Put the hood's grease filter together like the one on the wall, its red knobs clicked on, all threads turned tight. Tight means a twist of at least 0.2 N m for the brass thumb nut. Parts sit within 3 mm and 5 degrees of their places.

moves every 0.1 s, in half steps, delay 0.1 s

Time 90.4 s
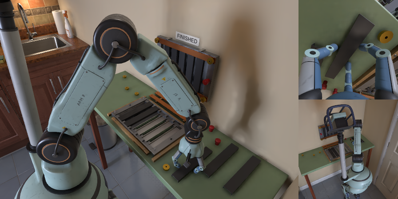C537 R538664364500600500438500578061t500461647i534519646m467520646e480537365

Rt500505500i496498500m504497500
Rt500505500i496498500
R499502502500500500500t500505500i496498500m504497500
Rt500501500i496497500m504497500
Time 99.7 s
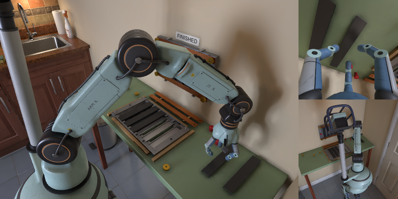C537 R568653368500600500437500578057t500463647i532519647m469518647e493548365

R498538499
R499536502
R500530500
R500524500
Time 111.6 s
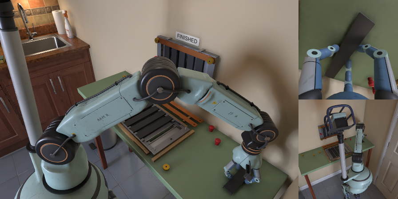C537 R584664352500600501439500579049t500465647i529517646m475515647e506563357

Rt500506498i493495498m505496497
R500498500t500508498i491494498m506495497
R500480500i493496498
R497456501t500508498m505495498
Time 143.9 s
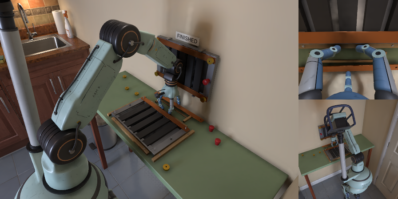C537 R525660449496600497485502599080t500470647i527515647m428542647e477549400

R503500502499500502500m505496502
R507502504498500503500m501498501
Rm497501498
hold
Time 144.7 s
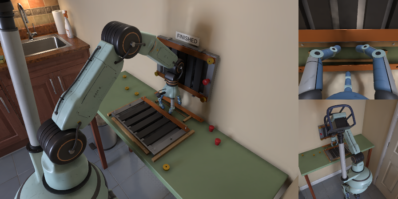C537 R526661449495600496485503599081t500470647i527515647m426542646e478550401

Rm503499501
Rm505497502
Rm507496503
hold
Rm506496503
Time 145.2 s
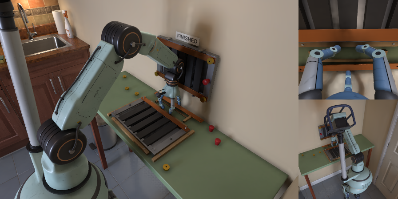C537 R526661450495600496485503599077t500470647i527515647m432539648e478550401

Rm507496503
Rm506496502
hold
Rm503498501
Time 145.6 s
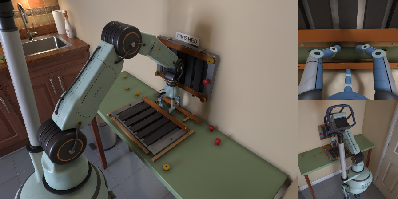C537 R526661449495600496485503599073t500470647i527515647m437536650e478550401

Rm503498501
Rm504498501
Rm504497501
Rm504498501
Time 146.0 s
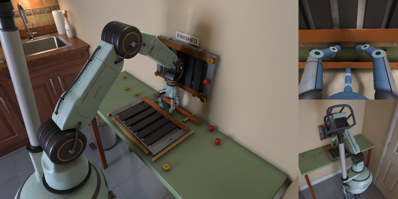C537 R526661449495600496485503599070t500470647i527515647m441534651e478550401

Rm497502498
Rm497502498
hold
Rm499501499
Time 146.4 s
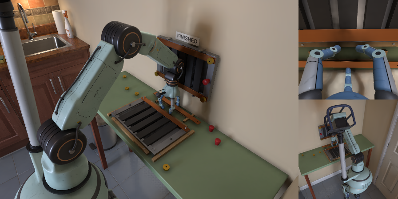C537 R526661449495600496485503599072t500470647i527515647m439535649e478550401

Rm502499500
hold
Rm503498500
Rm503498500
Rm503498500
Rm503498500
Rm503498500
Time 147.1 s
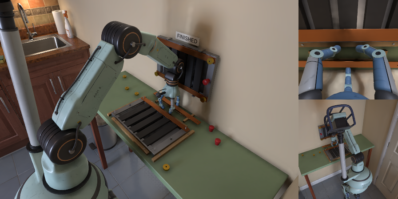C537 R526661449495600496485503599069t500470647i527515647m443533649e478550401

Rm503498500
Rm503498500
Rm500501499
Rm503499500
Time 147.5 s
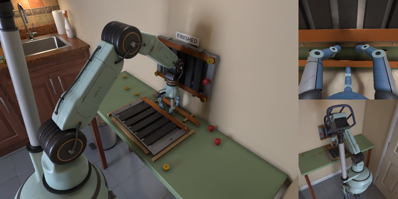C537 R526661449495600496485503599067t500470647i527515647m445532649e478550401

Rm503498500
Rm504498500
Rm504497500
Rm504498500
hold
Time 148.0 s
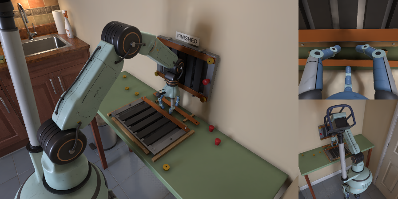C537 R526661449495600496485503599064t500470647i527515647m449530649e478550401

Rm503498500
hold
Rm502499499
hold
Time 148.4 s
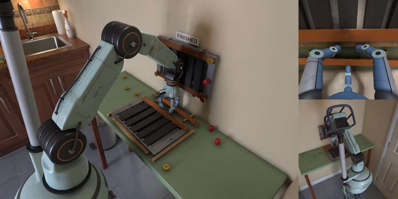C537 R526661449495600496485503599062t500470647i527515647m451528649e478550401

hold
Rm502499499
Rm503498499
R503500502501500498500
R508502505503500495500m504498500
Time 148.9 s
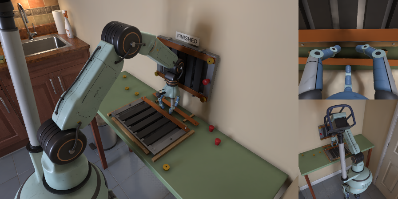C537 R526661450495600496485503599060t500470647i527515647m453527647e478550401

R513504509505500492500m504498500
R515506510508498491500m502499500
R513508506507498493500
R506510502
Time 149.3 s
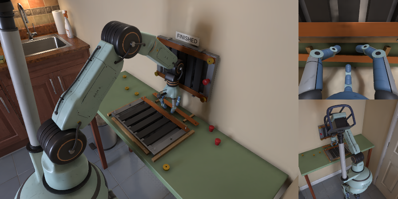C537 R529662452501600501485499599058t500470647i527515647m457525647e478550400

R502510501
hold
hold
Rt500498500i503502500m501499500
Rt500492500i505503500m507496500
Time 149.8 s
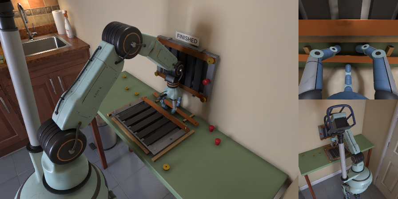C537 R529663452501600502485499599058t500470647i527515647m457525647e478551401

Ri505503500m506497501
Rt500492500i506503500m506497501
Rt500492500i506504500m505497501
Rt500493499i506504500m506496500
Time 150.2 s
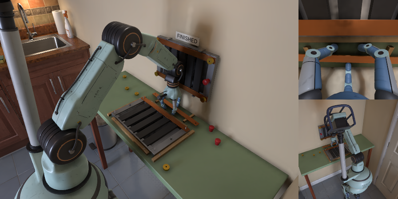C537 R529663452501600502485499599064t500461647i533518647m463522648e478551401

Ri506504500m506496500
Ri504502500m506496500
Rm506497500
Rm507496499
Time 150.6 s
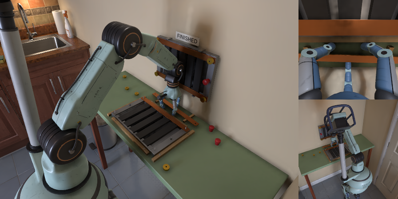C537 R529663452501600502485499599067t500455646i539522647m470517648e478551401

Rm507496499
Rm508496498
Rm507497499
Rm506497499
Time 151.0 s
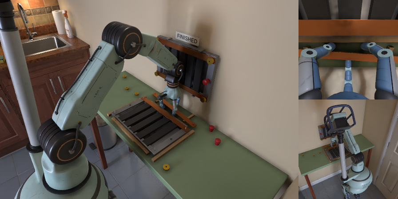C537 R529663452501600502485499599061t500455646i539522647m477513647e478551401

Rm503498500
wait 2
Rm501499500
Rm502498499
hold
Rm502498498
